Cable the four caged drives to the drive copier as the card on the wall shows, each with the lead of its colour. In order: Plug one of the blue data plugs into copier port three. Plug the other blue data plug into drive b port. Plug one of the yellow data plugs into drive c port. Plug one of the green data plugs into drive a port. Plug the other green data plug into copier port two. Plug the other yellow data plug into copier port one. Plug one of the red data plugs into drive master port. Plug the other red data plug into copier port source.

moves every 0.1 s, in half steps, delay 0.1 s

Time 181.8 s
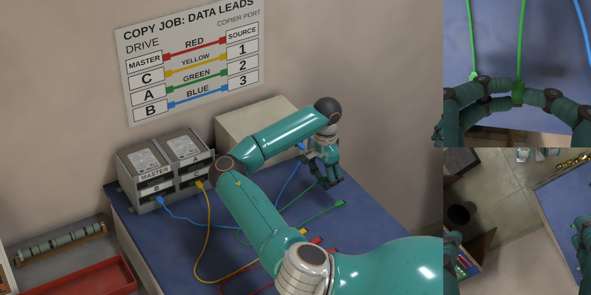C540 R629744551499600501400499496126t500425646i512574647m488574647e691723533 L556813594501600501445500583008t500514629i512488630m488489630e491772554

L372480480503430499500e412474425
L375480480502430501500
L376480478502430501500
L375480480502432501500
L375480480503432502500
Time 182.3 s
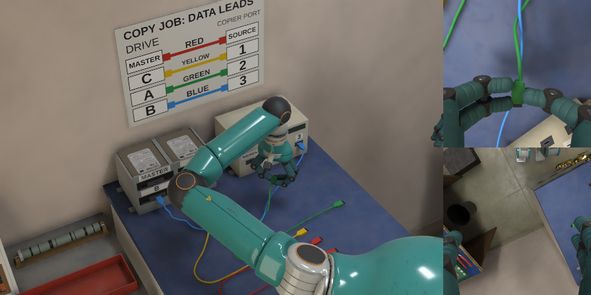C540 R629744551499600501400499496126t500425646i512574647m488574647e691723533 L520807588500600504405499530008t500514629i512488630m488489630e469766534

L375480480502430504500
L376482482502432504500
L383484489501438503500
L408494511501456503500
L432506532501474503500
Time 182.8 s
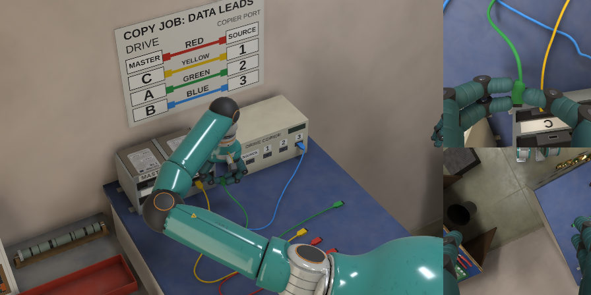C540 R629744551499600501400499496126t500425646i512574647m488574647e691723533 L487802583496600505405497469008t500514629i512488630m488489630e459762514

L459508538e508502518
L478504533
L492500518502500501500
hold
hold
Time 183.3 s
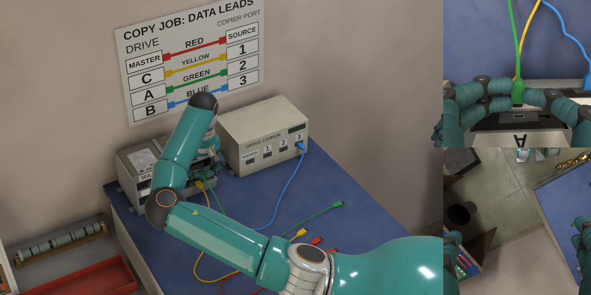C540 R629744551499600501400499496126t500425646i512574647m488574647e691723533 L476803590494600505409497458008t500514629i512488630m488489630e460763518

hold
L496500507
L492498514497500501500
L494498515
L496500511
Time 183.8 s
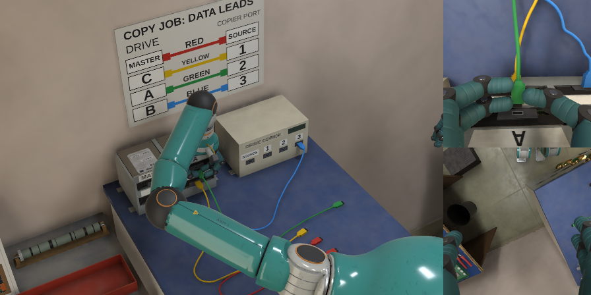C540 R629744551499600501400500496126t500425646i512574647m488574647e691723533 L475802592494600504410496457008t500514629i512488630m488489630e461763519

L496500507
L497500505
hold
hold
hold
L497502501
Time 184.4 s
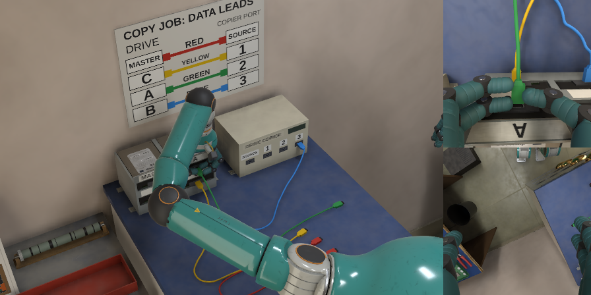C540 R629744551499600501400499496126t500425646i512574647m488574647e691723533 L474802593494600504409496458008t500514629i512488630m488489630e461763521

L496502502500502500500
hold
L495502504502504501500
L495502504502506501500
L495502504
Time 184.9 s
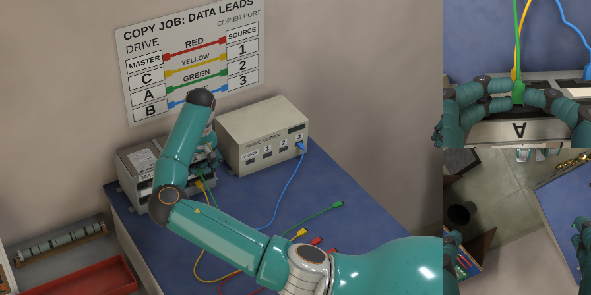C540 R629744551499600501400499496126t500425646i512574647m488574647e691723533 L474802593494600505408496460008t500514629i512488630m488488630e461763521

hold
hold
L494502506504502500500
L493502508508506502500
L492502509508508502500
L491502511508506502500
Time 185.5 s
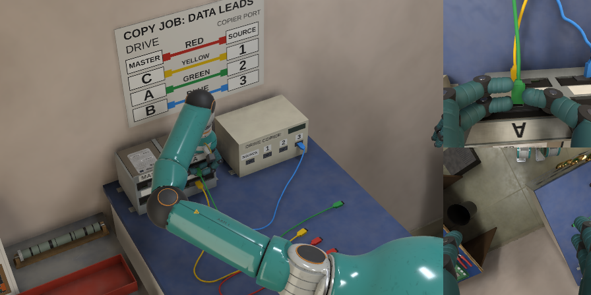C540 R629744551499600501400499496126t500425646i512574647m488574647e691723533 L474802593493599507407496463008t500514629i512488630m488488630e461763519

hold
hold
hold
L493500512502504501500
L491502511502508501500
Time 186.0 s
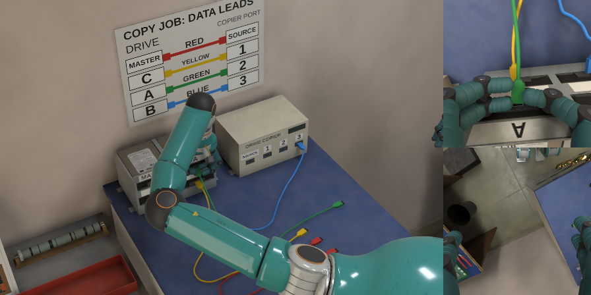C540 R629744551499600501400499496126t500425646i512574647m488574647e691723533 L473803594492599511406496466008t500514629i512488630m488488630e460763518

L490502513501508498500
L492502514501506498500
L492502514
hold
hold
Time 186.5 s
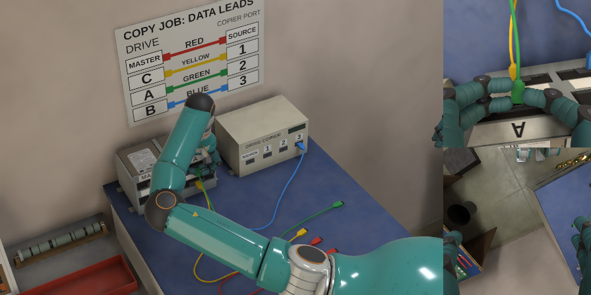C540 R629744550499600501400499496126t500425646i512574647m488574647e691723533 L473803594492599512404496472008t500514629i512488630m488488630e460763517

L493502512t500494496i500506497m500506497
L494502510t500499500i500501500m500501500
L497506505502500497500t500502500i500499500m500499500
L500510500505498496500t500503500i500497500m500497500
L502512492505498496500t500504500i500496500m500496500
L505512487503500495500i500497500
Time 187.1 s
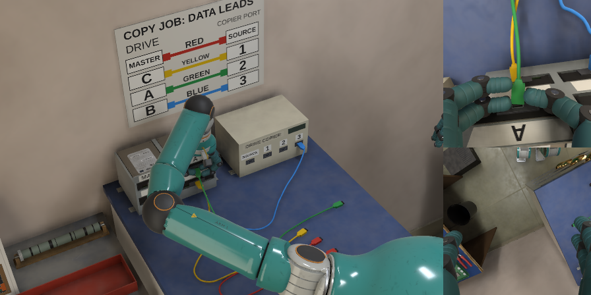C540 R629744551499600501400499496126t500425646i512574647m488574647e691723533 L473804594494599514404498471013t500516629i512486631m488486630e459763515

L506506490502500497500
hold
hold
hold
Lt500499500
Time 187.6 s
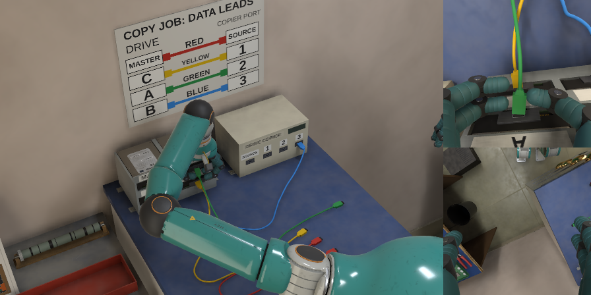C540 R629744551499600501400499496126t500425646i512574647m488574647e691723533 L474805592495599516404500471017t500518629i512484631m488484631e458762512

hold
hold
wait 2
L498500499t500495500i500505500m500505500
L497500501
Li500505500m500505500
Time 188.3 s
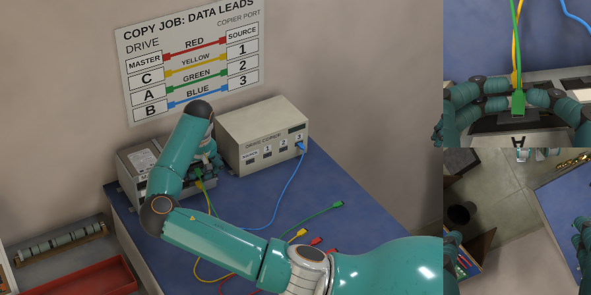C540 R629744551499600501400499496126t500425646i512574647m488574647e691723533 L474805592496599516404500471015t500517629i512485631m488484631e458762512

L500500500t500502500i500505500m500500499
Li500505500m500500499
Li500505500
L500500500497500498500i500506500
L502498501494500499500i500506499
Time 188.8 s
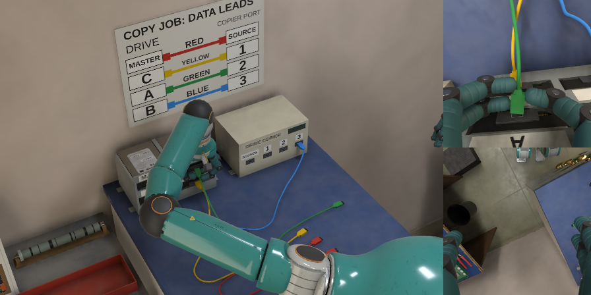C540 R629744551499600501400499496126t500425646i512574647m488574647e691723533 L474805592495599516404500471010t500517629i512492631m488486630e458762512

L507494504492500498500i500506499
L509492505490500497500t500496499i500503498m500502499
L505494508492500498500t500490496i500506496m500506498
L501498510t500485492i500510493m500510495
L500498512t500484491i500512492m500510495
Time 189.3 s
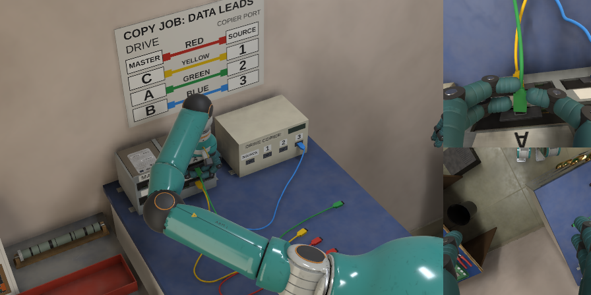C540 R629744551499600501400500496126t500425646i512574647m488574647e691723533 L475804592498600508404500470008t500517630i512495631m488488630e459763517

L500498516t500485491m500509495
L497498517
L495498516t500485491i500511493
L495500516
L494500515m500510495
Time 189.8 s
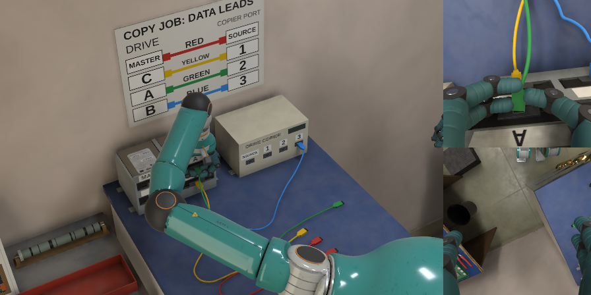C540 R629744550499600501400499496126t500425646i512574647m488574647e691723533 L474803592498600508405500470004t500514629i512497630m488490629e460764518

L496500511i500510494
hold
hold
hold
L501502505t500488493i500508495m500509496
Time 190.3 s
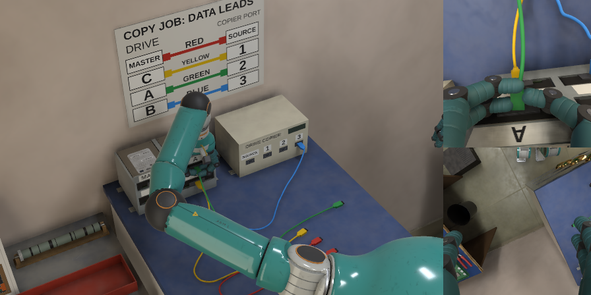C540 R629744551499600501400499496126t500425646i512574647m488574647e691723533 L474803593498600508404500470002t500513629i512498630m488489629e460764518

L506502501t500496497i500497498m500502498
L507502500t500505501i500487500m500494501
L507502500t500507500i500485500m500491501
L505502499t500507500i500485500m500490501
Lt500506500m500494501
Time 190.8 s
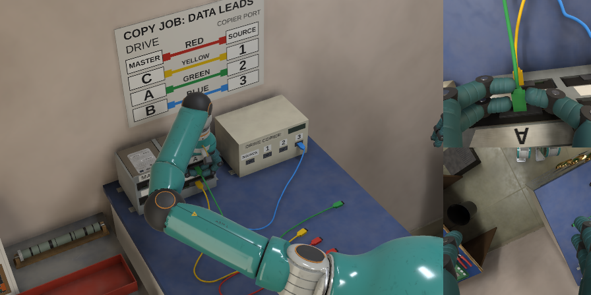C540 R629744551499600501400500496126t500425646i512574647m488574647e691723533 L474803593498600509404500470014t500517630i512488630m488485630e460764518

Lt500502500i500495501
Li500499500
L500498500m500499500
L502486497
L507472488
